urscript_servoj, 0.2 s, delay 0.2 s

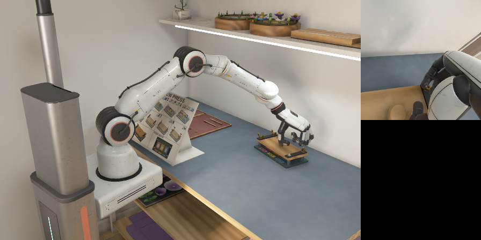R joints 21 50 71 -56 42 61, 769 -360 67, 2 -4 -100, 47 -88 4, 20, tips 24 37 155, 24 94 155, 9 61 105, -14 57 94, -30 56 85. Torso joints 533. Base. Camera -638 -951 799, 68 62 -38, 67 -74 -1
servoj([0.3721, 0.8716, 1.2392, -0.9687, 0.7273, 1.0694])
rq_move(218)
set_thumb([0.024, 0.037, 0.155])
set_index([0.024, 0.094, 0.155])
set_middle([0.009, 0.061, 0.105])
set_ring([-0.014, 0.057, 0.094])
set_little([-0.030, 0.056, 0.085])
set_torso([0.533])
set_base([0.000, 0.000, 0.0000])

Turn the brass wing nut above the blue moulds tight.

servoj([0.4157, 0.9135, 1.1663, -0.9133, 0.7207, 0.9783])
rq_move(217)
set_index([0.023, 0.096, 0.157])
set_ring([-0.014, 0.057, 0.093])
set_base([0.000, 0.000, 0.0006])
